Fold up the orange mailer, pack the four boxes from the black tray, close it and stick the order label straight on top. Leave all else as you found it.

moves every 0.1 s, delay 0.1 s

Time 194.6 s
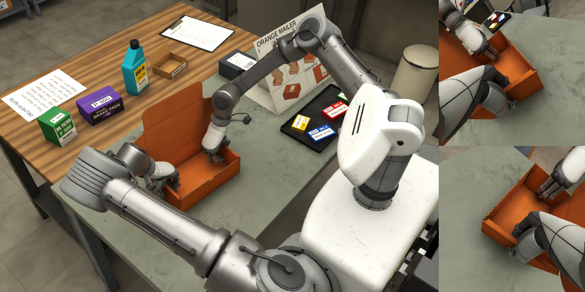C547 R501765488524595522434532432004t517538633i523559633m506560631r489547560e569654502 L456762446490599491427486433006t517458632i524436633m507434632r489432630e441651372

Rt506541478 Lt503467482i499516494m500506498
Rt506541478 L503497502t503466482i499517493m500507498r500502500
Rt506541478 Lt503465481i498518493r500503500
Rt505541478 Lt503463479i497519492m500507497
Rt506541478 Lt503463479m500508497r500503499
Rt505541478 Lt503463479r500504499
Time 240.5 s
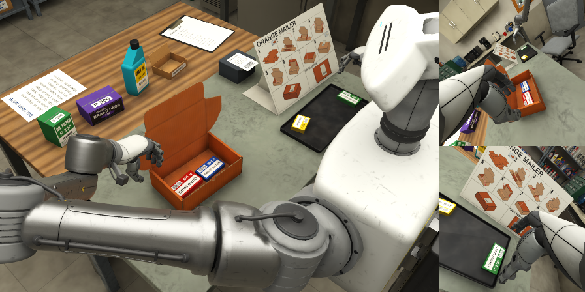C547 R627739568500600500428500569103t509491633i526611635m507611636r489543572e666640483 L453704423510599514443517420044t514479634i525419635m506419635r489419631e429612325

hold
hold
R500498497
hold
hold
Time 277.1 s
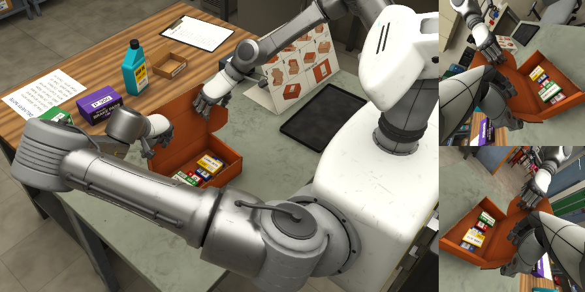C547 R492718493481596521421497439051t511502634i525572636m506568635r489576632e594624507 L454718457481596521434503425050t511497634i525433635m507429635r489428632e434619359

R498499498500498500500i500493500m500495500r500494500 L502499501500502501500i500505500m500504500r500506500
Ri500493500m500495500r500494500 Li500505500m500504500r500506500
R500499499501499499500i500493499m500495499r500494500 L501499500500501500500i500505500m500505500r500506500
Ri500493499m500494499r500494500 L500499499i500505500m500505500r500506500
R501499499i500494500m500495500r500494499 L499500498i500505500m500505500r500506500
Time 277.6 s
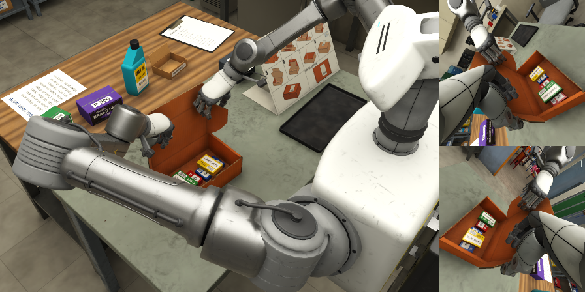C547 R492717493481596521423498437041t511503634i525561635m506560635r489567632e593624507 L454717458481596521432502427042t511497634i525441636m507436635r489437632e435619360

R502499500i500496500m500496500r500494499 L499500497m500505500r500506500
R502499500t501506500i500500499m500501500r500494500 L499499497m500505500
Rt502523499i498492496m500497498r500492500 Lm500505500
Rt503540494i497484492m499493495r500493500 Lt502478499i498509496m500503498r500505499
Rt505549488i496480489m499489494 Lt503460494i496518491m499506495
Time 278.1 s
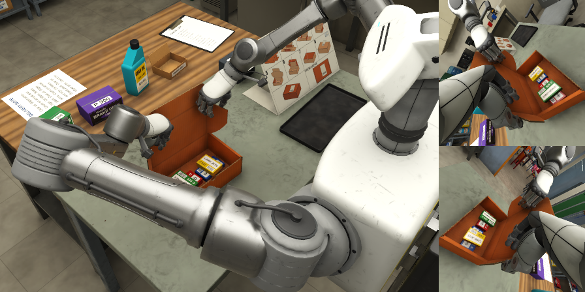C547 R492718494481596521423498437023t513514634i524552633m506555634r489556631e593624507 L453718457481596521432502427034t511495634i525445635m507444635r489444632e434620359

Rt503536489i497487493 Lt505449487i495522488m499509494
R500498498t503532487i495484494m499490498r500498500 Lt503462488i497514492m499507496
Rt503532486i495483492 Lt503466487i496515492m499512498r500501500
Rt503535485i495483491m499491497 Lt503466486i495516490
Rt504539482 Lt503464485i495517489m499508497
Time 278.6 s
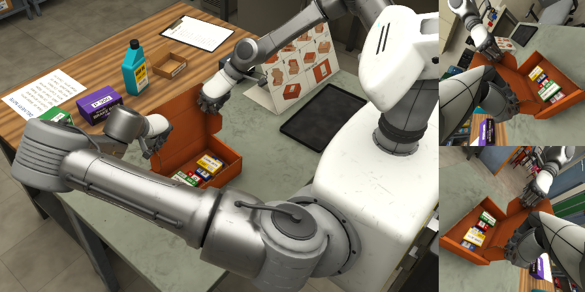C547 R492717493481596521423498437000t515531633i522543631m507546632r489552631e593624507 L453717457481596521432502427000t515470633i522458631m506454631r489448631e434620359

Rt505540482 Lt504461483i495515490m499507496
Rt505540481i495485490 Lt504460482
R501501498501500501500t505540482 L501500498500500501500t504460482
R505503493504500504500t505540482m499492495 L505503493504500504500t504461482
R510506488508500508500t505539482 L510506488509500508500t504461483m499508495
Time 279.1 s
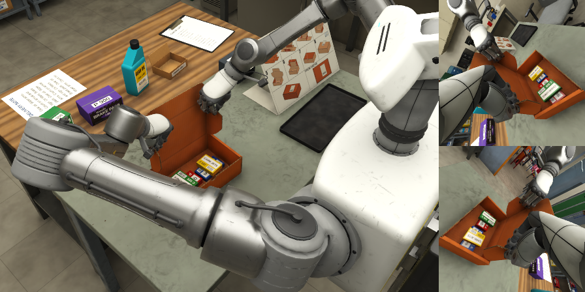C547 R493717493479595522423498437000t515531633i522543631m506546633r489552631e593624507 L454718457479595522432502427000t515470633i522458631m506455632r489449631e434619359

R512508486511500510500t505539482i495484490 L512508486511500509500t504461483
R511509486511499510500t505539482 L512509486511500509500t504461483
R511510487510499510500t505539482 L511510487510500510500t504461483
R511511487510500509500t505539482i495483489 L511511487510500510500t504461483
R511512487511500509500t505539482 L511512488511500509500t504462483
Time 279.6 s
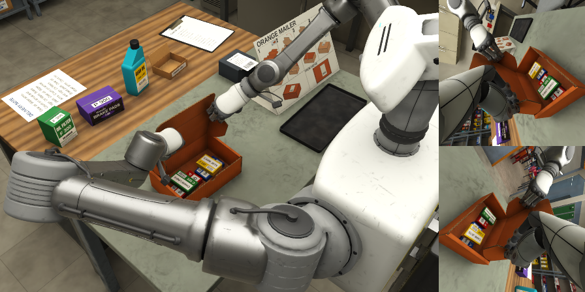C547 R498721487463584539424496436000t516531633i522543631m506546633r489552631e597623507 L459721451463584539431503427000t515470633i522458631m506455632r489449631e431628350

R510513488511500510500t505539482 L510513488511501509500t504462483m499509494
R510514489510500510500t505539482e503525502 L509514488511501510500t504462483
R510514490511500510500t505539482e507533502 L508515489511500510500t504462483
R510516490511500510500t505539482m499491494e505533500 L508516489511500509500t504462483
R512521489510500509500t505539482i495485490m499492495e504538499 L509521487510500509500t504461482i495514491m499507496
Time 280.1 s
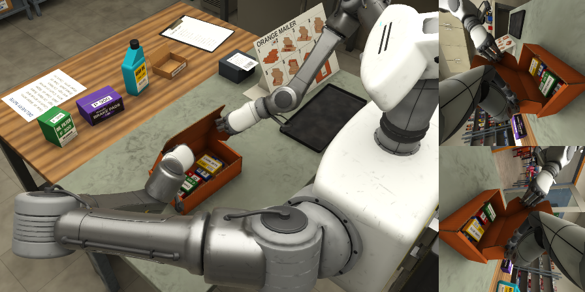C547 R503727482449567554424495435000t516532633i522544632m506547633r489552631e596630508 L464727446449567554430505429000t516469633i523457631m506454632r489449631e429643343

R509517492511500510500t504538482m499491494e509539498 L505518490511499510500t504462483i495516490
R508517494511500510500t504537482i494483489e506538496 L504518491511500510500t504463483m499508495
R508518495511500510500t504537483i494482489m499490494 L504518491511500510500t504463483m499509495
R508518495511500510500t504536483 L503519491511500510500t504464483i494518488
R507519496511501510500t504536483 L502520492511500510500t504464483i494519488m499510494
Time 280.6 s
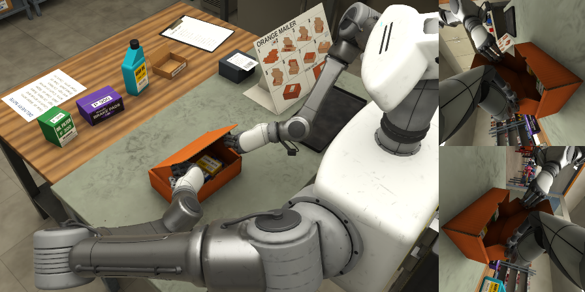C547 R506735478438544565426494433000t516533633i523545632m506548633r489552631e599649506 L468735442439544566429506430000t516467633i523455632m506453633r489449631e433662338

R507519497511501510500t504536483 L501520493511499510500t504464484e511529498
R506520498511500509500t504536483i494480487 L500520493510499510500t504465484
R506519499511500509500t504535483m499489493e493529490 L500519494509500509500t504465484
R505512500507501506500t504535483 L499513495506500506500t504465484
Rt504535483i494480487 Lt504465484
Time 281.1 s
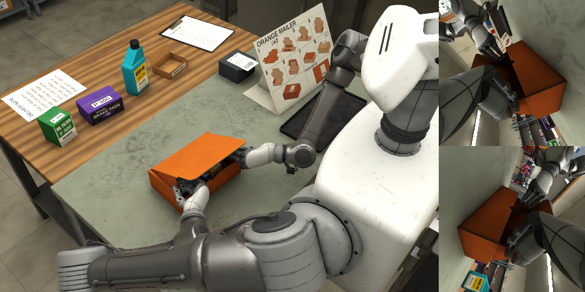C547 R508743476432520571427493432000t516534632i523546633m506548634r489552631e597667502 L470743440434521572428507431000t516467633i523455632m506453633r489449631e439677337

Rt504535483 Lt504465484
Rt504535483 Lt504465484
R500499499500500500500t504535484 L500499499500500500500t504465484m499511493
Rt504535484 Lt504465484i494520487
Rt504536483 Lt504465484
Rt504536483 Lt504464484m499510494
R500499499t504536483 L501499499t504464484
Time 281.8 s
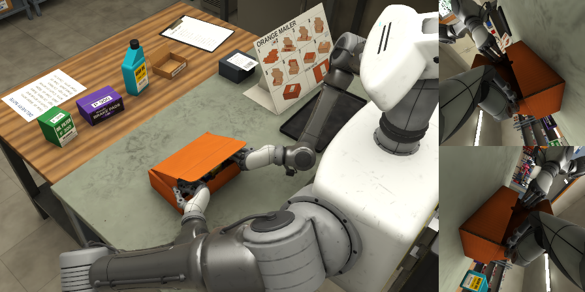C547 R508743476432519571427493432000t516533633i523545632m506547633r489552631e596669501 L470743440433519572428507431000t516468633i523456632m506453633r489449631e440679337

Rt504536483 Lt504464484
Rt504536483m499490494 Lt504464483i494519488
R501499499t504536483 Lt504464483
Rt504535484i494481488 Lt504464484i494518488m499509494
Rt501518494i497491495m499495497 Lt501482494i497509495m499504497
Rt500499500i499500500m499500500 Lt500501500i499500500m500501500
Ri500501500r500501500 Li500499500m501500500r500499500
Rm501501500 Lm501499500
Rt500500499i500501499r500502500 Lt500500499r500498500
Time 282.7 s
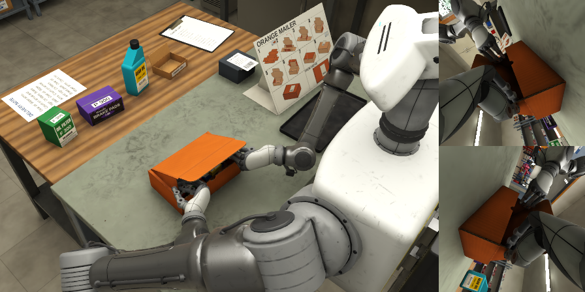C547 R508743476432519571427493432001t515531633i523546633m505548634r489552631e596669501 L470743440434519572428507431001t515470633i523454632m506453633r489449631e440679337

Ri500501499m500502499r500502500 Li500499500m500498499r500498500
Rt499496500i501507501m500507500r500506500 Lt499504500i501494501m500493500r500494500
Rt499494501i502518502m501515501r500509500 Lt499506501i501485501m501485501r500488500
Rt499493501i501522502m501519501r500512500 L500499499t499507501i501480501m500484501r500483501
Rt499492501i500519502m500517501r500514500 Lt499507501i501478502m500483502r500489500
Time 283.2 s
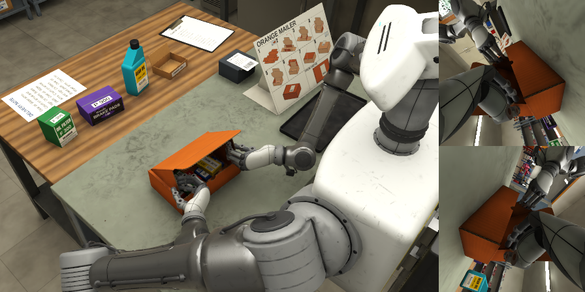C547 R508743476433519571427493432013t515527633i524555633m506557634r489559631e596669501 L470743440433519572428507431012t515474633i524447633m506444633r489441631e440679337

Rt498491500i500515501m500515501r500516500 Lt499506501i500484502m500486502r500489500
Rt498490500i500512501m500513501r500512500 Lt499503500i500491501r500492500
Rt498490500i500511500m500512500r500513500 Lt500499500
Rt498491500i500510500m500510500r500512500
Rt499495500 Lt500498500m500499500
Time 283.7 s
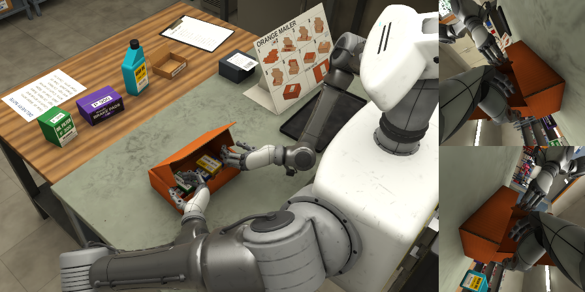C547 R508743476433519571427493432053t512513634i525582635m506583635r489581631e596669501 L470743440433519572428507431040t513481634i524424635m506424635r489423631e440679337

Rt500499500 Lt500498500
Rt500501500 Lt500497500
Rt500502500 Lt500497500
Rt500503500 Lt500497500
hold
Rt500503500
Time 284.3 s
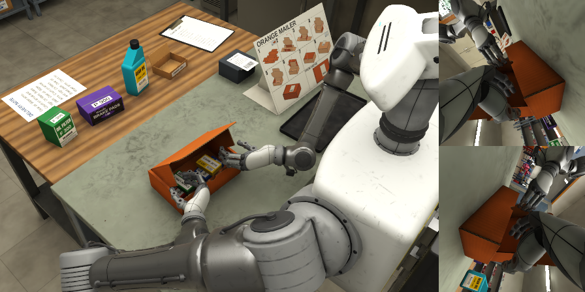C547 R508743476433519571427493432061t512511634i525588635m506589635r489589631e596669501 L470743440433519572428507431036t514476634i525423635m506423635r489423631e440679337

hold
R510493493 L508494489
R526485483501500499500 L518485473500499500500
R539481488e525488505 L525476464501499499500e496498478
R544482505e530478506 L527472463502498498500e497498479
R536486519498502498500e534474505 L524473475503496494500e501504484
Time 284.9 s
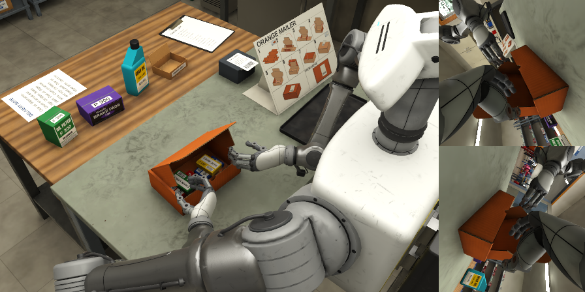C547 R518739472433519571426494433059t512513634i525588635m506589635r489589631e604666502 L476738430433520572428508431035t514475634i525423635m506423635r489423631e439678330

R524490525494505493500e534473503 L520476490506494489500e506511492
R512493526491507490500 L515480501507492486500e509516499
R504494524490508488500 L512482506507492485500e511518502
R501494523489508488500 L512484507508492485500e511519505
R500494523488507489500 L511484507508492486500
